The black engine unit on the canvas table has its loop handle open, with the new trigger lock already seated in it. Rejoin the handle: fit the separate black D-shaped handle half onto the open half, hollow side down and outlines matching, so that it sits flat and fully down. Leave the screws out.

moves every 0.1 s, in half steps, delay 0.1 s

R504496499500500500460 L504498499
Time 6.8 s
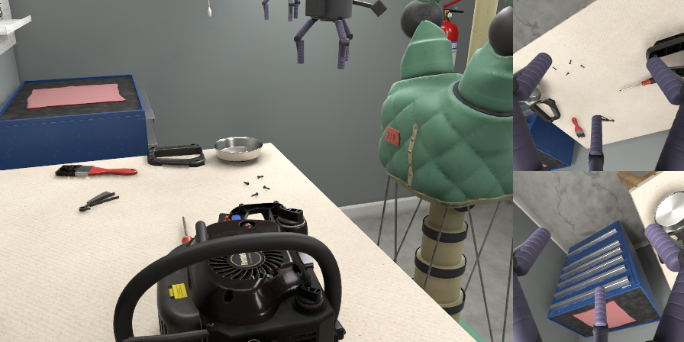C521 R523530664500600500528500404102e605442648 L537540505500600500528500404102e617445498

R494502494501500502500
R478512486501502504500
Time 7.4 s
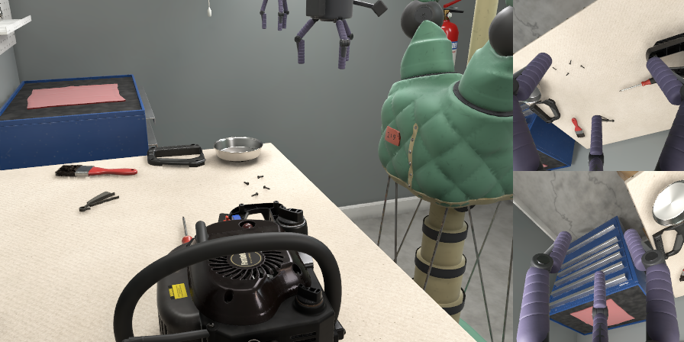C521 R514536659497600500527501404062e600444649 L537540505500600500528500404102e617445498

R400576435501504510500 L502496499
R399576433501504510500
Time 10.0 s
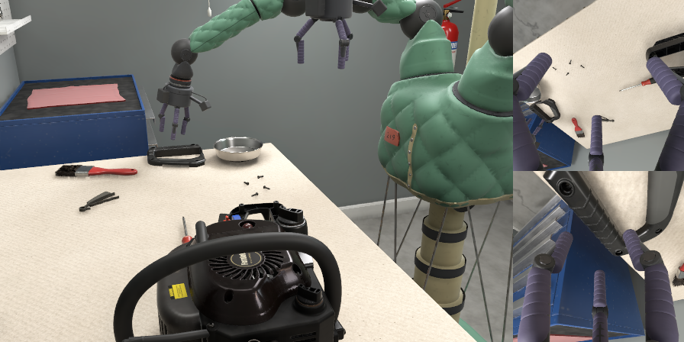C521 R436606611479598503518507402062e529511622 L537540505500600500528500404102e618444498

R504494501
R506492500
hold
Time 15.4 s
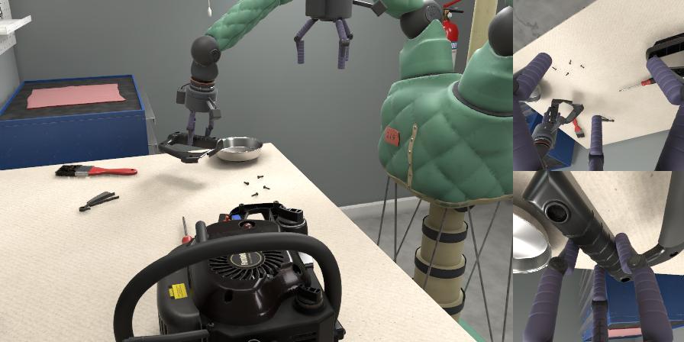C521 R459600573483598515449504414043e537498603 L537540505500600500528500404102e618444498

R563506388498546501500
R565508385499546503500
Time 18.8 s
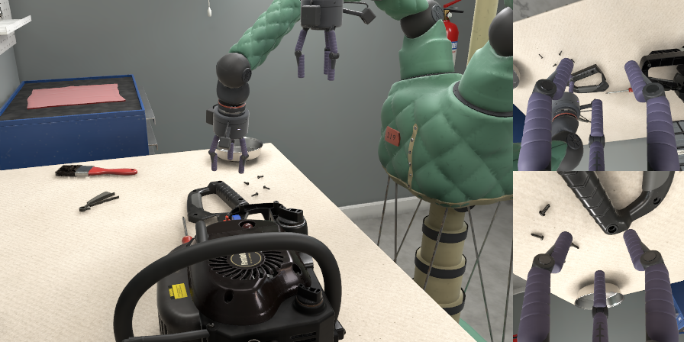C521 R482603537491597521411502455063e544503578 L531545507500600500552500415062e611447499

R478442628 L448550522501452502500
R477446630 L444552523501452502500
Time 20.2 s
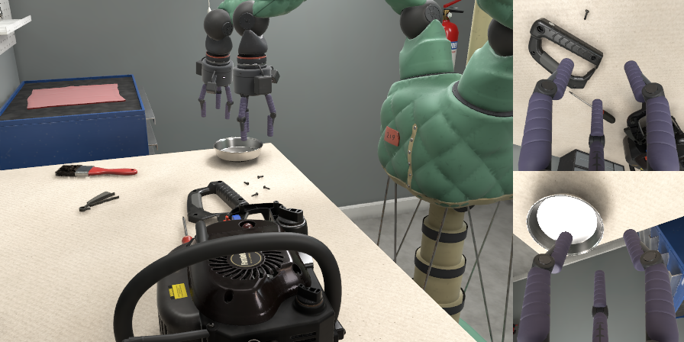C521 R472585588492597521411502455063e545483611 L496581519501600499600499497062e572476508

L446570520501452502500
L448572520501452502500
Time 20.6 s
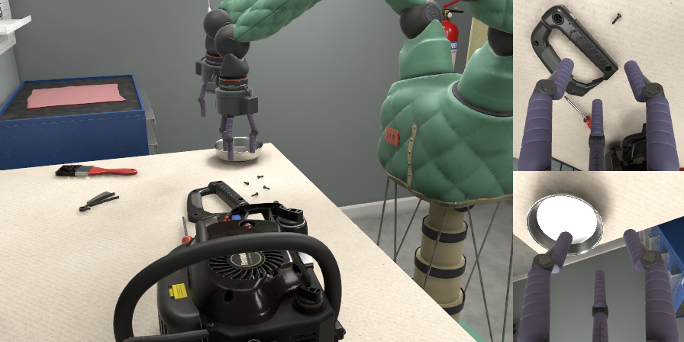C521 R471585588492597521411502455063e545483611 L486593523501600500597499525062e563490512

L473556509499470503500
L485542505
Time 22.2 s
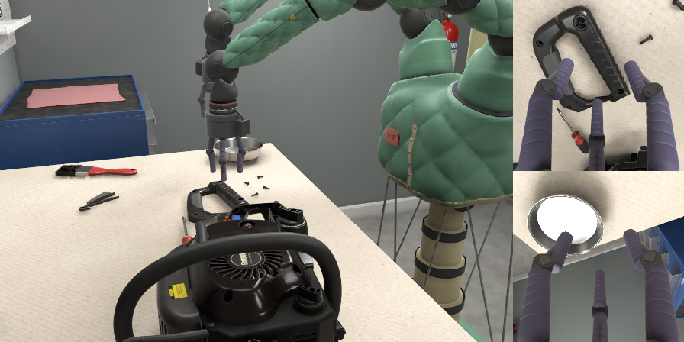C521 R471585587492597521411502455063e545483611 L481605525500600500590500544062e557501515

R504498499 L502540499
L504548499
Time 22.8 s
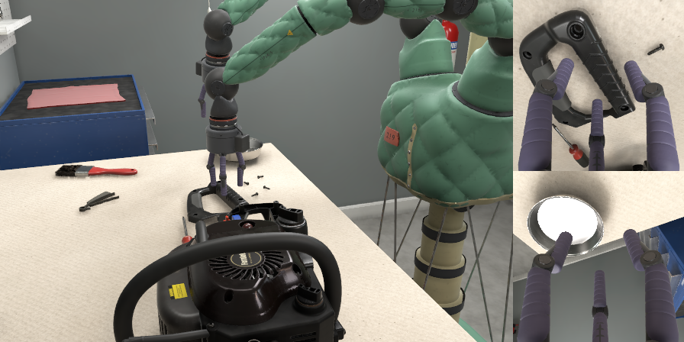C521 R472585587492597521411502455063e545483611 L481615525500600500590500544062e556509515

hold
hold
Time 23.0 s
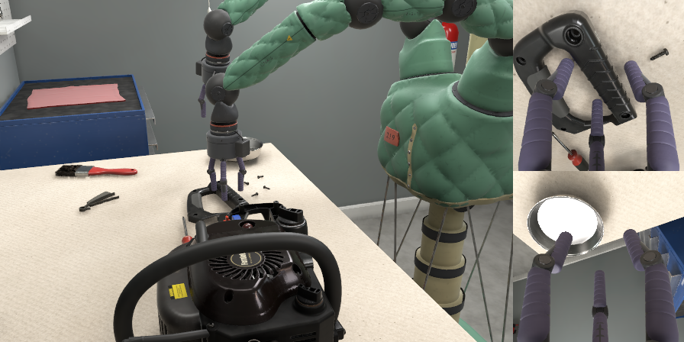C521 R472585587492597521411502455063e545483611 L481618525500600500590500544062e555511516

hold
hold
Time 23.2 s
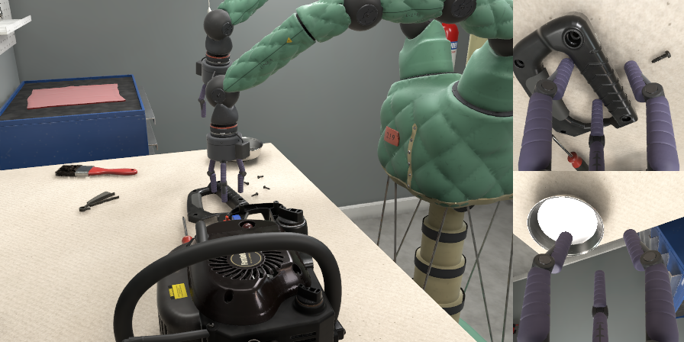C521 R472585587492597521411502455063e545483611 L481619525500600500590500544062e555511516

L504496499500500500460
L504496499500500500460
L504496499500500500460
hold
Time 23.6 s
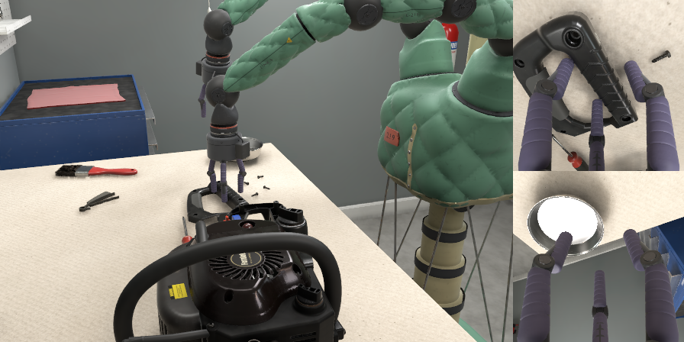C521 R472585587492597521411502455063e545483611 L481619525500600500590500544062e555511516

L502496499500500500460
L502498499500500500460
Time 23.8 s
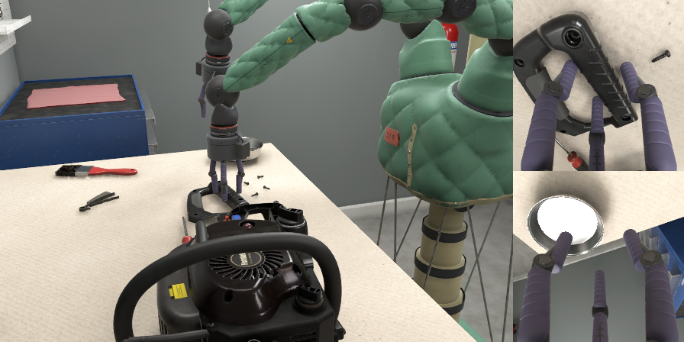C521 R472585587492597521411502455063e545483611 L481619525500600500590500544045e555511516

L502496499500500500490
L502490499500500500490
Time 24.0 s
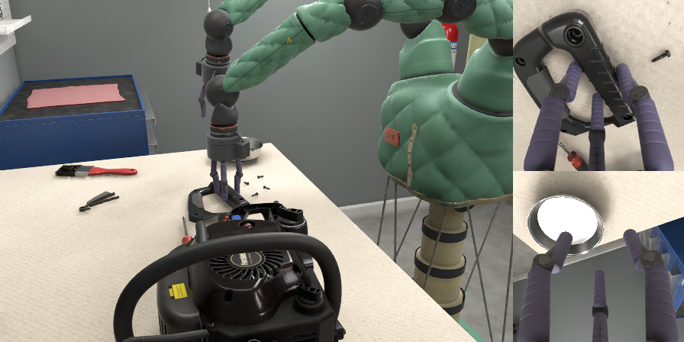C521 R472585587492597521411502455063e545483611 L481619525500600500590500544043e555511516

R502496499 L504480499500500500490
L508462497
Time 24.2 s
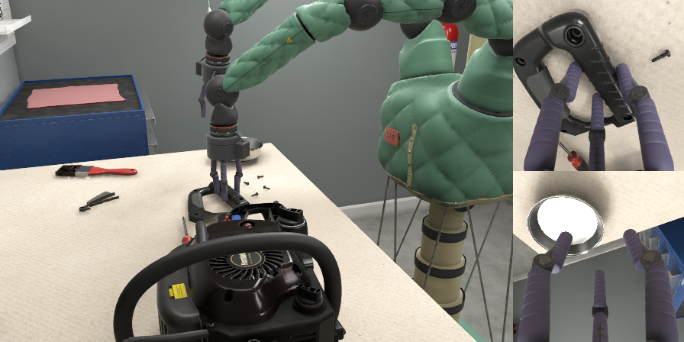C521 R471585587492597521411502455063e545483611 L481618525500600500590500544043e555511516

L513446494
L520436489
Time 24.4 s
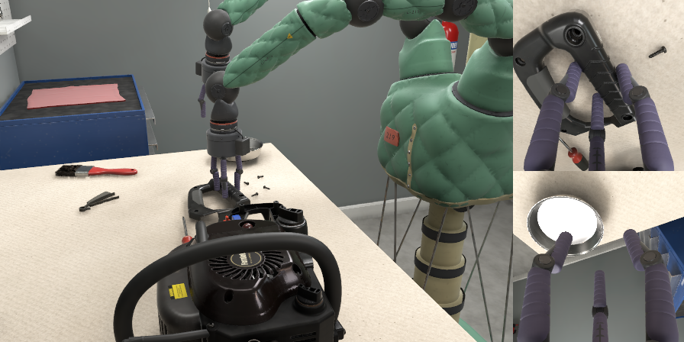C521 R471585587492597521411502455063e545483611 L481615525500600500590500544043e556509515

L525434485
L526444485
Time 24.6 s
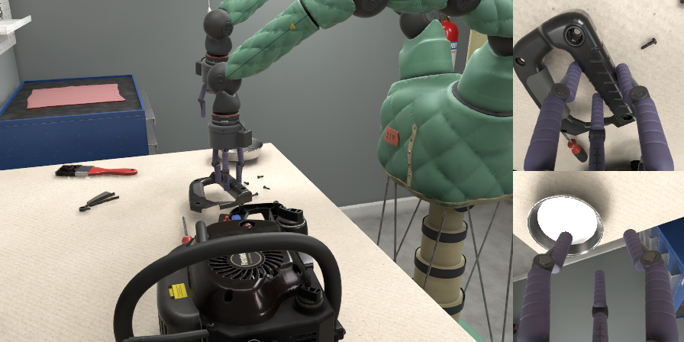C521 R471585587492597521411502455063e545483611 L482610524500600500590500544043e557505514

L525458487
L518474492
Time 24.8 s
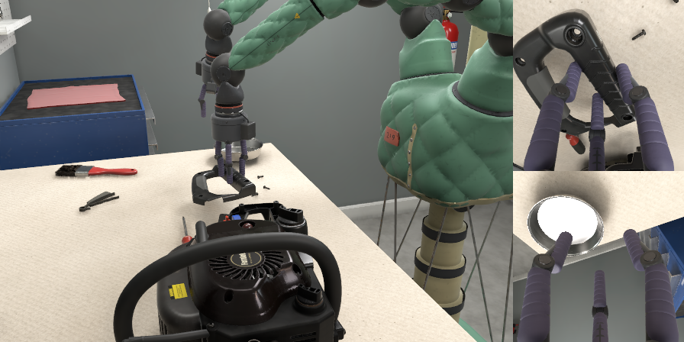C521 R472585587492597521411502455063e545483611 L485606522500600500590500544043e559500513

L511486494
hold
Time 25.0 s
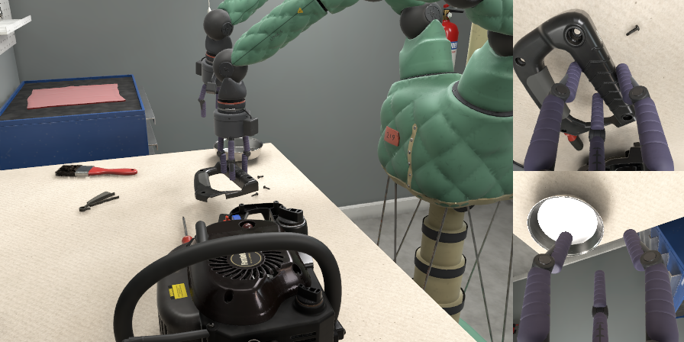C521 R471585587492597521411502455063e545483611 L486604522500600500590500544043e560497512

hold
hold
L506482492500504500500
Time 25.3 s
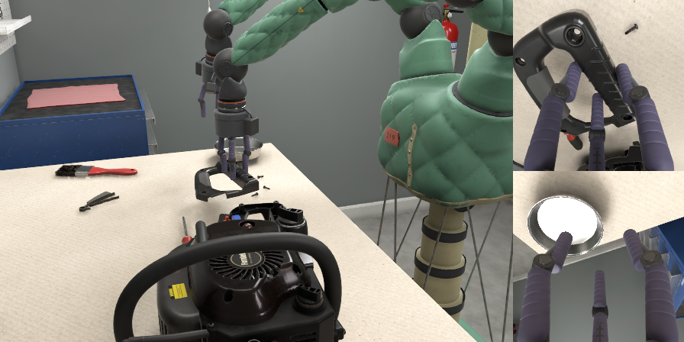C521 R471585587492597521411502455063e545483611 L486604522500600500590500544043e560496512

L510464480500508500500
L519446449501512502500
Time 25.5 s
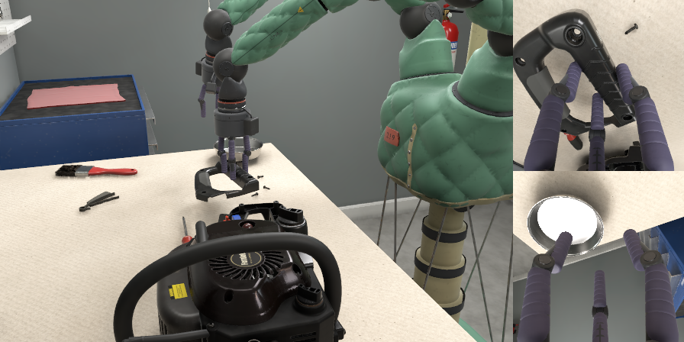C521 R471585587492597521411502455063e545483611 L486603521501600500590500544043e560496512

L530438420501516502500
L538442394500520500500
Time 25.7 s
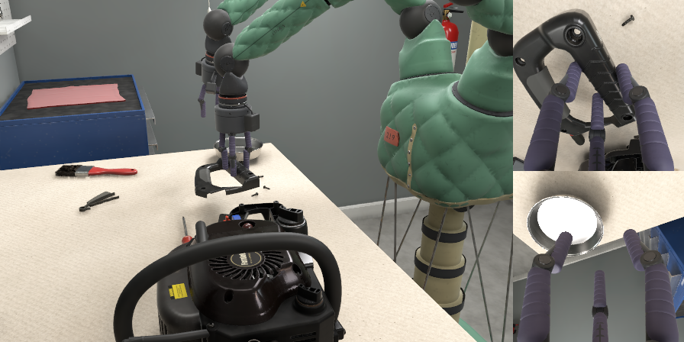C521 R471585587492597521411502455063e545483611 L487599518500600500591500541043e562493510

L544450382499520498500
L545458377499520498500
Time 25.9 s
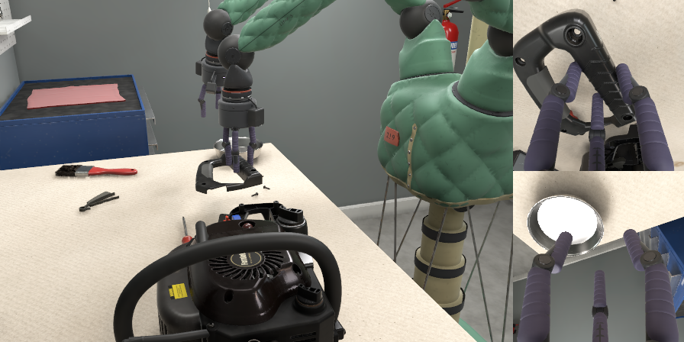C521 R471585587492597521411502455063e545483611 L490594510499600500593500536043e566488505

L546464375500520500500
L546470375500520500500
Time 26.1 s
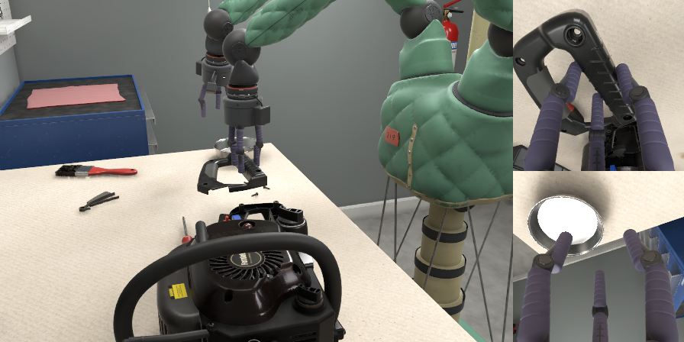C521 R472585587492597521411502455063e545483611 L493591500500600500595500530043e569485499

L546476375498518501500
L544484380497518499500
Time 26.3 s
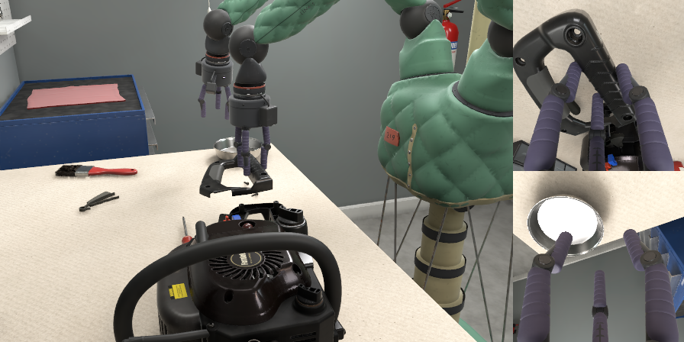C521 R471585587492597521411502455063e545483611 L497589489500600500597500525043e573483493

L538490388498516501500
L530498414
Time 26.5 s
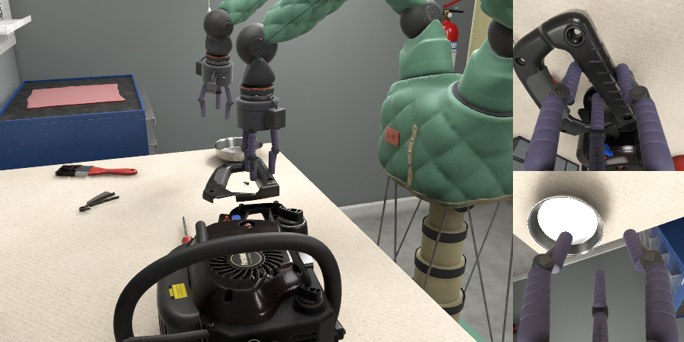C521 R472585587492597521411502455063e545483611 L501587479500600500598500519043e577482488

L522502440500506500500
L513502470
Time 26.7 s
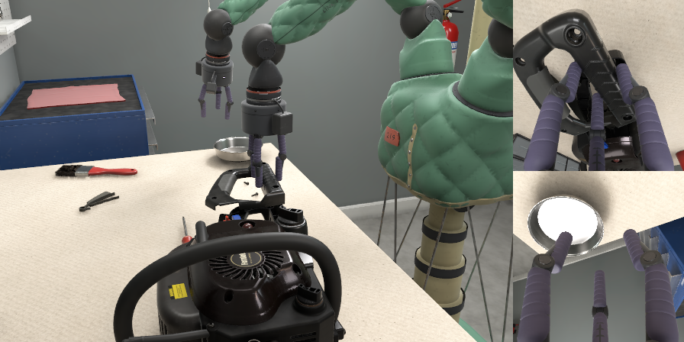C521 R472585587492597521411502455063e545483611 L503587470500600500599500515043e579482484

hold
hold
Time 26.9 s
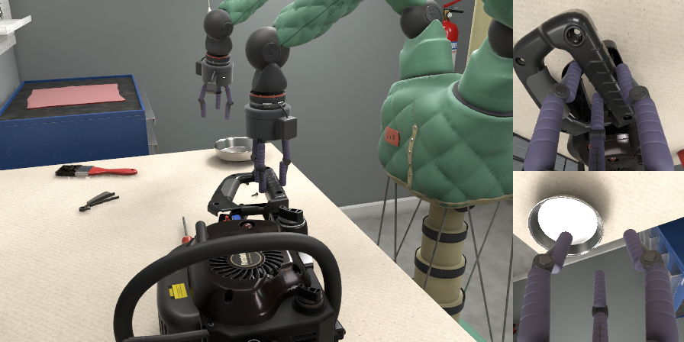C521 R472585587492597521411502455063e545483611 L505588466500600500599500514043e579483483

L503496501
hold
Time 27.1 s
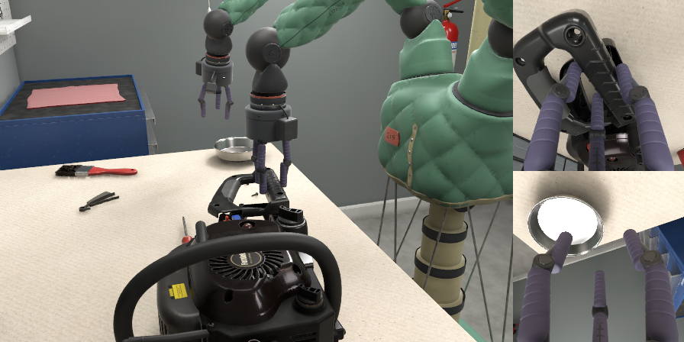C521 R471585587492597521411502455063e545483611 L505588466500600500599500514043e579483483

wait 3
L501496504
hold
hold
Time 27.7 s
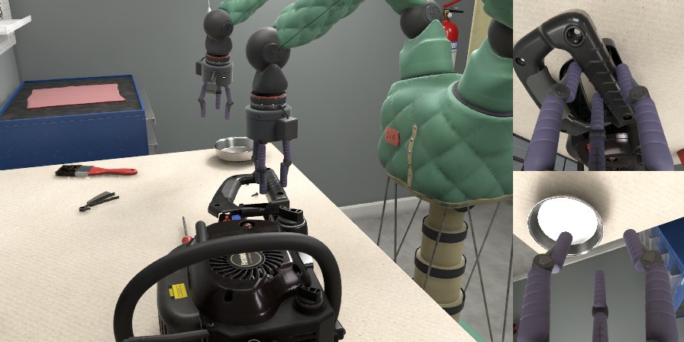C521 R472585587492597521411502455063e545483611 L505588466500600500599500514043e579483483

hold
hold
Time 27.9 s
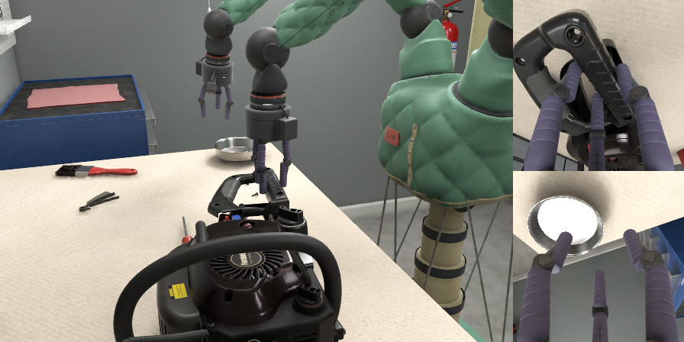C521 R472585587492597521411502455063e545483611 L505588466500600500599500514043e579483483

L504506494
L508514485498500501500
L512520473
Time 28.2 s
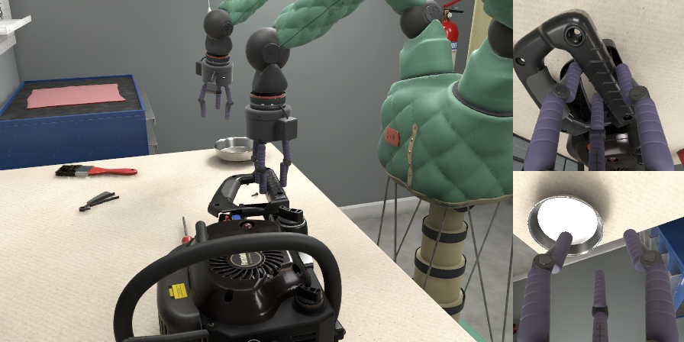C521 R472585587492597521411502455063e545483611 L505588466500600500599500514043e579483483

L513516464
L514510459
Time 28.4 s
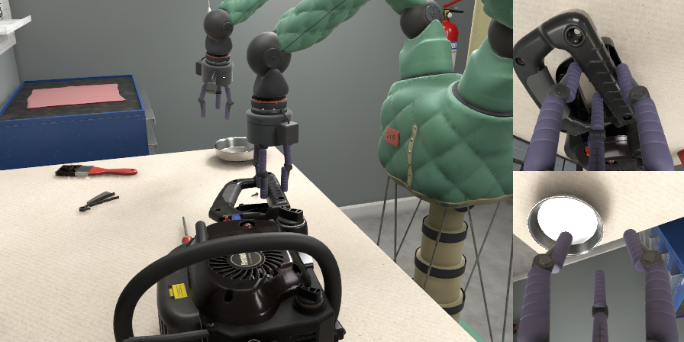C521 R471585587492597521411502455063e545483611 L505590464500600500599500514043e579484482

L513502458
L514500461
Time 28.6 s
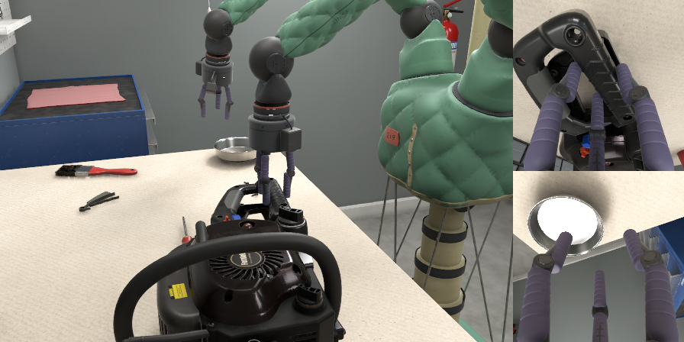C521 R471585587492597521411502455063e545483611 L506592461500600500599500514043e580485480

L512498466
L509498478
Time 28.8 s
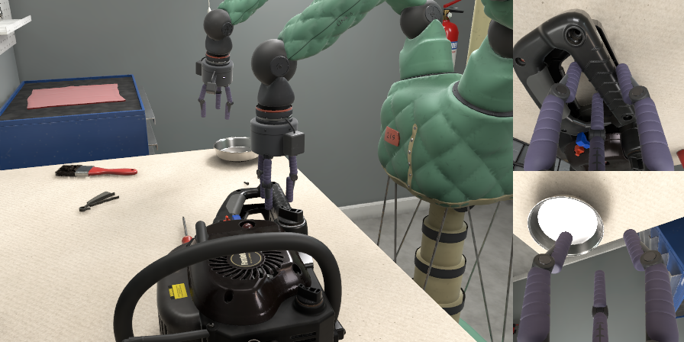C521 R472585587492597521411502455063e545483611 L507592457500600500599500514043e580486478

L506498485
L504502492
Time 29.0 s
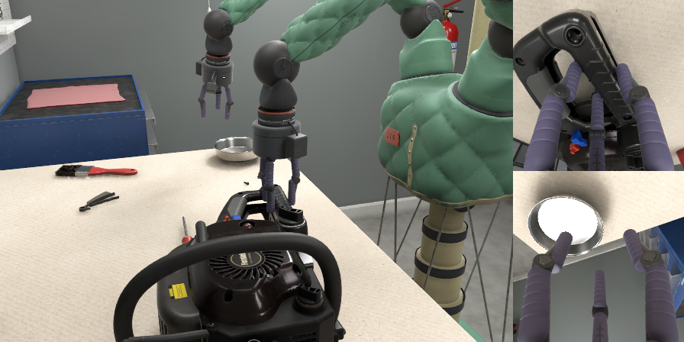C521 R472585587492597521411502455063e545483611 L508592454500600499599500514043e581486477

L503504497
L503506501
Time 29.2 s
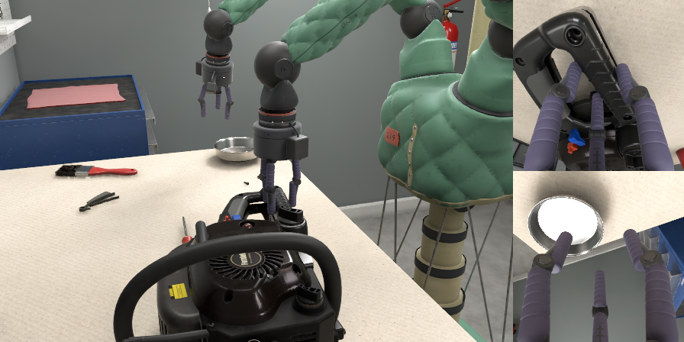C521 R472585587492597521411502455063e545483611 L508593453500600499599500514043e581487477

L503504501
L503502501
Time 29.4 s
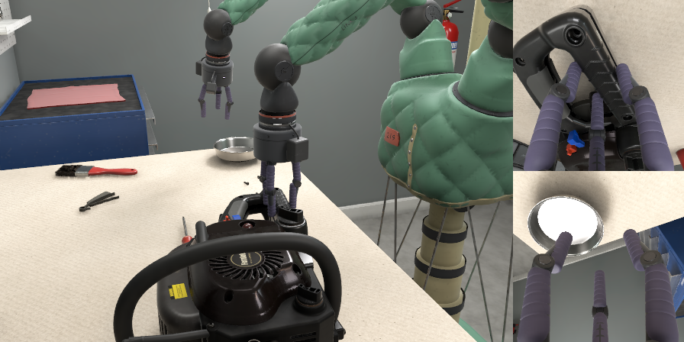C521 R472585587492597521411502455063e545483611 L508594453500600499599500514043e581487477

hold
hold
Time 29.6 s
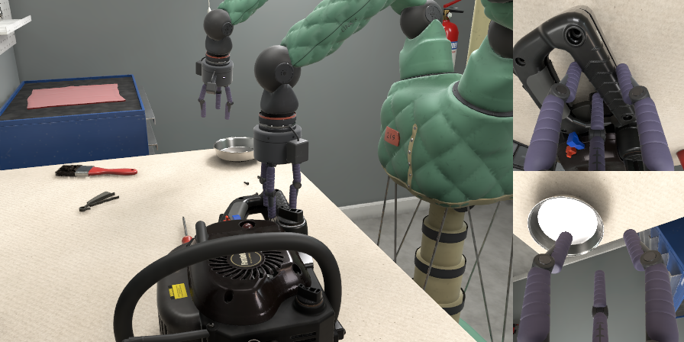C521 R472585587492597521411502455063e545483611 L508594453500600499599500514043e581488477

hold
L503498501
L503500501499500498500
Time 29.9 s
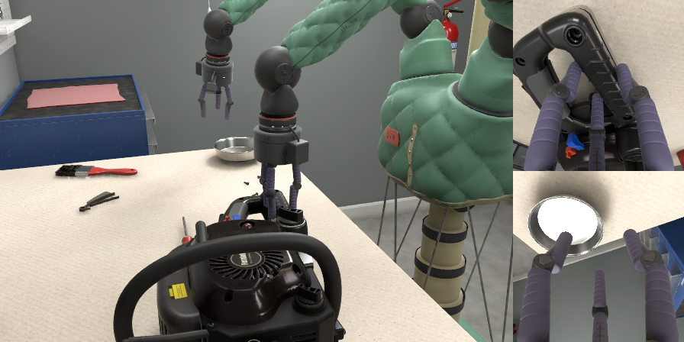C521 R472585587492597521411502455063e545483611 L508594453500600499599500514043e581488477

hold
L503500501
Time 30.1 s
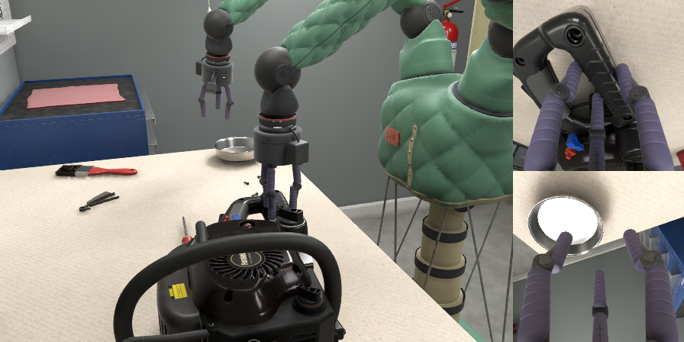C521 R472585587492597521411502455063e545483611 L509595453501600499599499514043e580488477

L503500501
hold
L504500501
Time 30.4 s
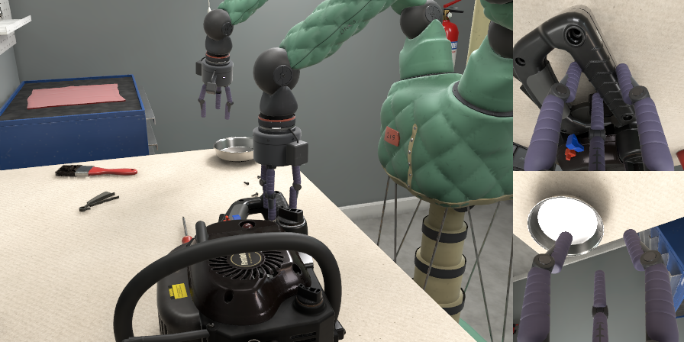C521 R472585587492597521411502455063e545483611 L509595453501600499599499514043e580488477

hold
L504500501
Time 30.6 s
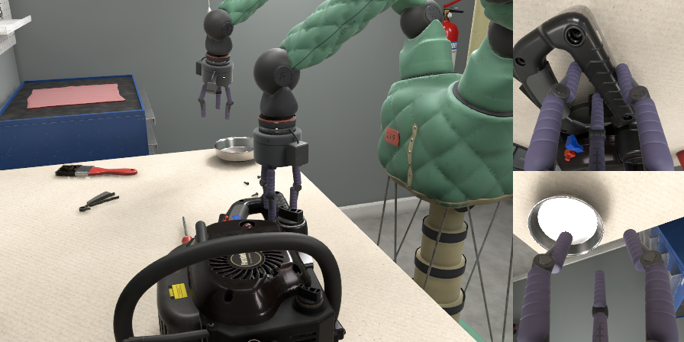C521 R472585587492597521411502455063e545483611 L509595453501600499599499514043e580488477

L503500501
L503502501501500497500
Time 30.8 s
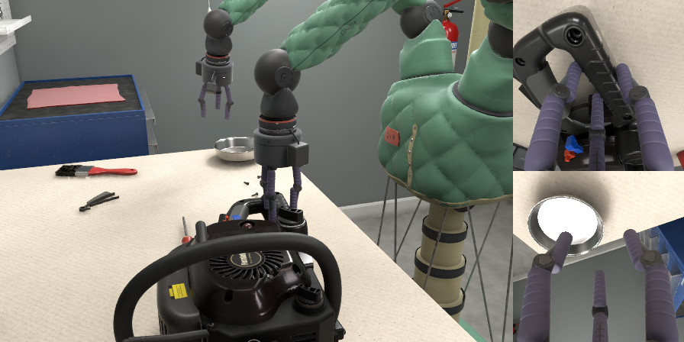C521 R472585587492597521411502455063e545483611 L509595453501600499599499514043e580488477

hold
hold
